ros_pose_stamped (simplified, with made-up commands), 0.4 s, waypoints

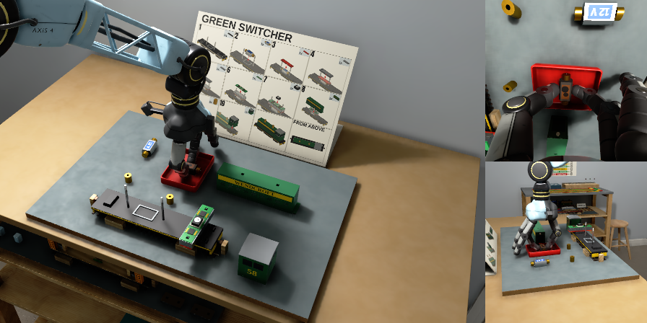R 663 -548 43, 0 0 -100, 94 -33 1, 19, tips 0 -23 176, 30 101 174, 0 19 178, -30 100 175. Camera -246 -617 857, 75 -5 -66, -2 -100 5
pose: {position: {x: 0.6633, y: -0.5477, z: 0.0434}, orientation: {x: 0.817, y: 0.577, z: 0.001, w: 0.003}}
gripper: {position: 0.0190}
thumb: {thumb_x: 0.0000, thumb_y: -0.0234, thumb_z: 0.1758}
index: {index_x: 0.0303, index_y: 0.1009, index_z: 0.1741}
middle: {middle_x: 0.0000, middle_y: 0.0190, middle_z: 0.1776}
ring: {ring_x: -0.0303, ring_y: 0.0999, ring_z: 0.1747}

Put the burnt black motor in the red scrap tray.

pose: {position: {x: 0.6634, y: -0.5477, z: 0.0434}, orientation: {x: 0.817, y: 0.577, z: 0.003, w: 0.002}}
gripper: {position: 0.0168}
index: {index_x: 0.0303, index_y: 0.1008, index_z: 0.1742}
middle: {middle_x: 0.0000, middle_y: 0.0191, middle_z: 0.1777}
ring: {ring_x: -0.0303, ring_y: 0.0995, ring_z: 0.1749}
